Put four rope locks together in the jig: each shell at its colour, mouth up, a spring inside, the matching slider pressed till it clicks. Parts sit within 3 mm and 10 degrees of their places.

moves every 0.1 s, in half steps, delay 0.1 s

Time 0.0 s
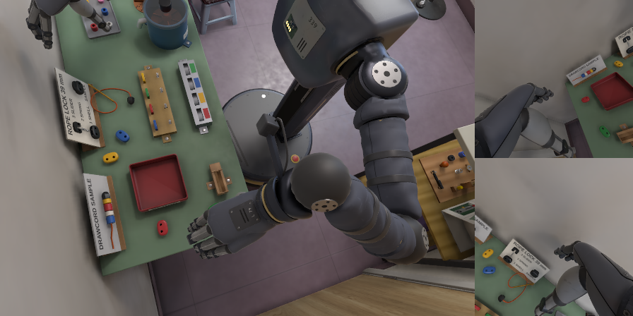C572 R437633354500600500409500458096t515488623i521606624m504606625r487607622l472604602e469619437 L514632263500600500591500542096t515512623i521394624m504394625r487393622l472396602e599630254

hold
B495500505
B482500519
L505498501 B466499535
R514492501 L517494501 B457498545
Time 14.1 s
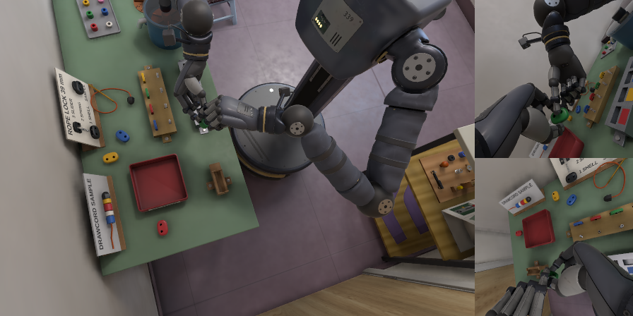C572 R503666328552537423432573489000t515537624i516560625m507544568r490540560l479539555e489665441 L506666324436576487574557465014t515474625i515434626m507456564r490458557l478459552e616673280

R502504515501498502500 L506478475499500498500t500507500i500492499m500501504r500501504l500501503
R497508530504494511500m500500497r500501498l500501498 L509468457503496493500t500505500m500500504
R490510546506492522500 L509462441505492490500i500496499m500500506e513446471
R486512558508490528500m500501498r499501498l500501499 L491486426509486483500i500499500m499500506r500500502l501502503
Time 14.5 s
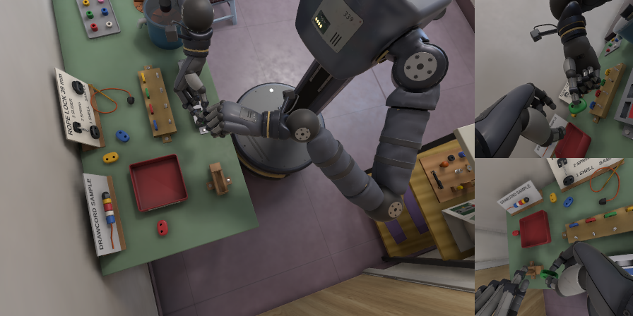C572 R502668333551542425428569489000t515537624i516560625m507544565r490541558l479540552e489664444 L507660317438578487577555468024t515480625i515426625m507456568r490459561l478460555e618668277

R484516563510488532500 L470516415512480477500r500500502
R483516564511488533500 L457534414512480474500m500500503r500500502l501501503
R483516564510488532500m500501499r500502499l500501499 L454542416512480474500r500500502
R484516566510488532500 L454544416512478474500i500501500r500500502
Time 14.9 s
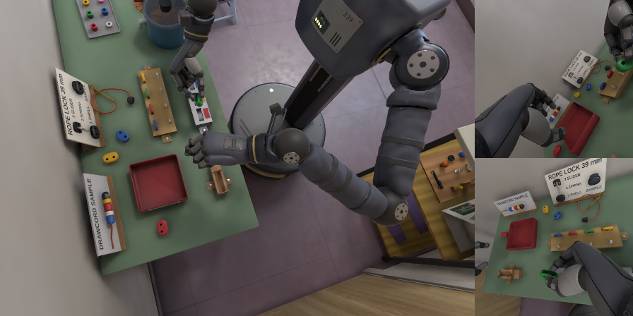C572 R498672348545558433415550487001t515537624i516560625m507545563r490541556l478541552e488661457 L501665299455588487589543484024t515480625i515426626m506457573r490459563l479462558e615661274

R486518567511488533500 L453542418512478474500r500500502l500499501
R485518565509488534500 L453542418512478474500
R483516564508488533500 L455544417513478476500r500501501
R484516566510488532500 L455544417512478477500
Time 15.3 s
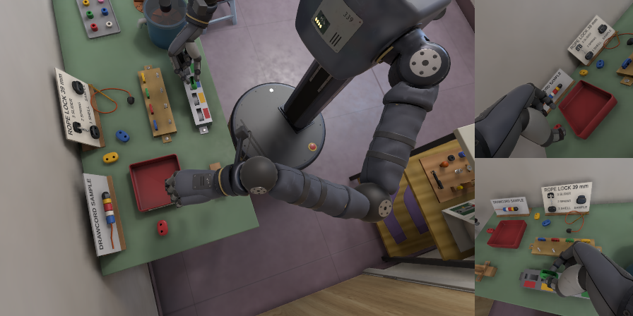C572 R494676363534573441406528481001t515537624i516560625m507546563r490543556l478542551e491657471 L491675280476597491597524503024t515480625i515426626m507456574r490459565l478461559e604659276

R485520565510488532500 L453546418511480475500
R486524562511488533500 L457550425511480475500
R488528558510488532500 L464552436510482478500
R493530539506492522500 L479546461506488487500
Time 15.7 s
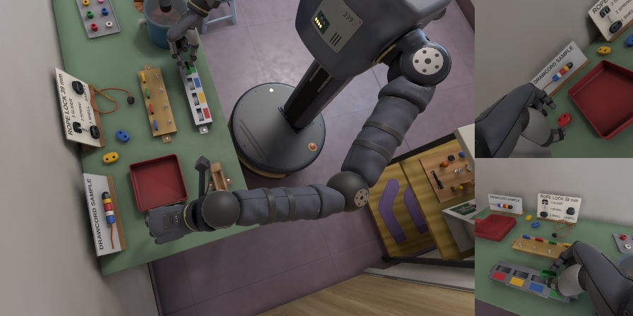C572 R491681377519584450404506474001t515537624i516560625m507546563r490543556l478542551e497651486 L483686264496600499598504519024t515480625i515426626m507456574r490460566l478461559e588654281

R497530518503496512500 L492534486500494496500
R500518504 L500520496
R500512504
hold
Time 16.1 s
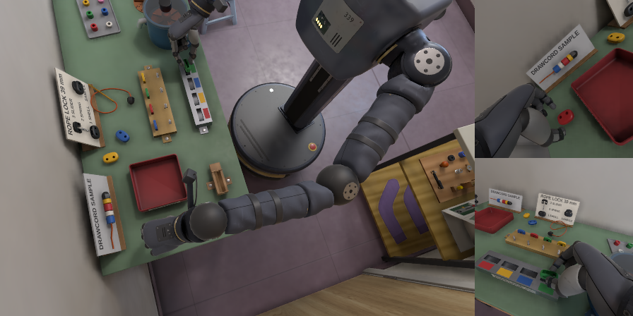C572 R490686381513587453405498470001t515537624i516560625m507546563r490543556l478542551e500650492 L481692260500600500597500523024t515480625i515426626m507456574r490460566l478461559e581653285

hold
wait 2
L498500504
hold
Rt502510497 L498498504
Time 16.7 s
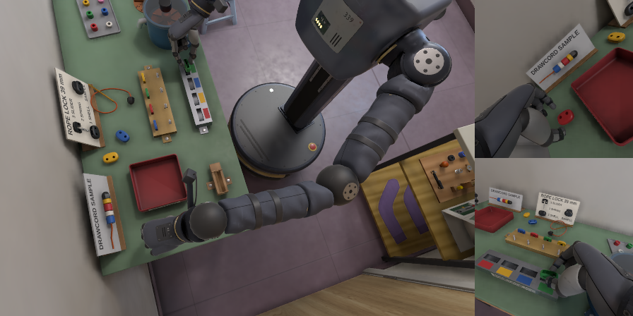C572 R490686381513588454405498470001t515537624i516560625m507546563r490543556l478542551e500650492 L481692260500600500597500523024t515480625i515426626m507456574r490460566l478461559e581653285

hold
hold
hold
R498508504495506499500 L498512504
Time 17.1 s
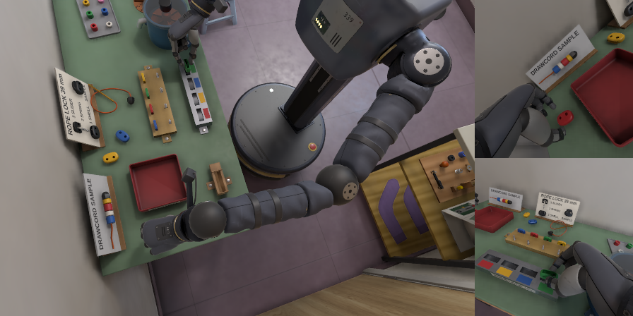C572 R490686381513588454405498470001t515536624i516560625m507546563r490543556l478542551e500650492 L481692260500600500597500523024t515480625i515426626m507456574r490460566l478461559e581653285

R499510505493510500500 L499524505502498499500
R500516507493510497500 L498530504
R500522507493508497500 L498526501
R497526507 L499516503
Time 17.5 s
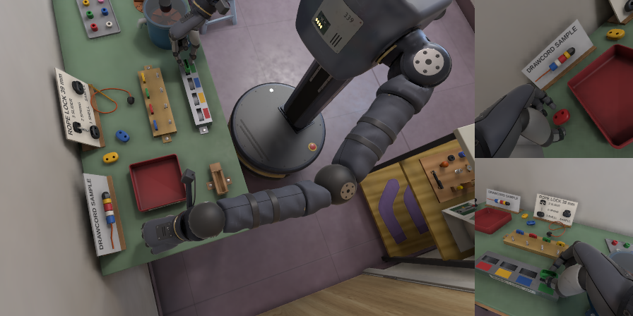C572 R490687381510588453404496473001t515536624i516560625m507546563r490543556l478542551e500651491 L481696261500600501597500524024t515480625i515426626m507456574r490460566l478461559e581655286

R495524508
R493516509 Lt500499500
hold
hold
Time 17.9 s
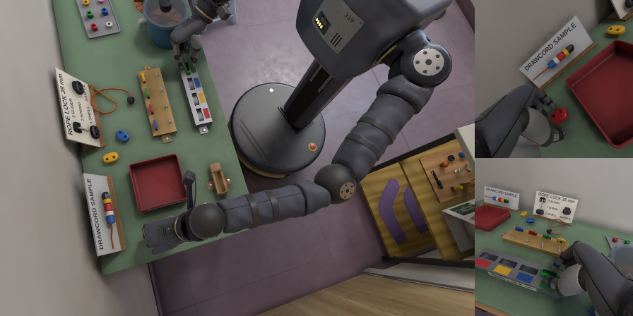C572 R491690381508588453404495474001t516537624i516560625m507546563r490543556l478542551e500653491 L481698260500600500597500524024t515480625i515426626m507456574r490460566l478461559e581656286

R493504504505504497500
R495502503517504501500
R496500500515502502500 Lt500499499
R499502498511500503500
